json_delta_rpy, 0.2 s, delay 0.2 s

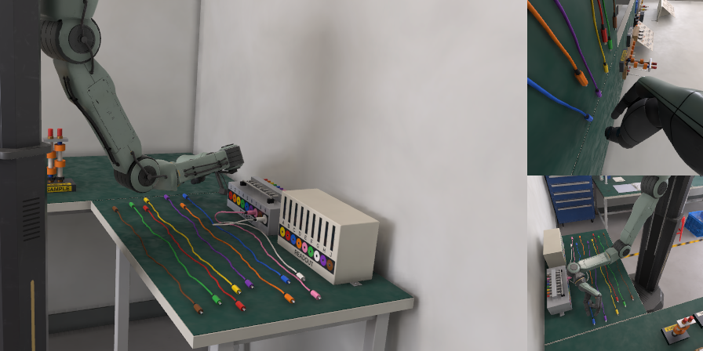R 670 124 69, 62 57 -53, -66 75 4, 8, tips 19 37 148, 21 76 150, 8 52 89, -13 48 80. Base. Camera -918 -1265 663, 80 54 -26, 58 -81 8

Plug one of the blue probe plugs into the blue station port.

{"arm": {"position": {"x": 0.0, "y": 1.2, "z": -4.5}}}
